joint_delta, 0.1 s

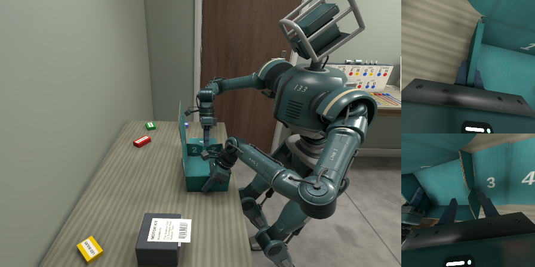R joints 63 45 -67 116 79 -84 79, 410 -112 82, 6 30 -95, -21 -93 -30, 52. L joints 63 39 -83 114 41 -77 64, 476 104 22, 48 -9 -87, -22 -97 -2, 10. Torso joints 349. Base. Camera 682 750 635, -24 -84 -49, -97 26 2

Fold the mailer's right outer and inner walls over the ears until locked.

R521439464460475448529498 L485500487496467514509499 T499 B500500500
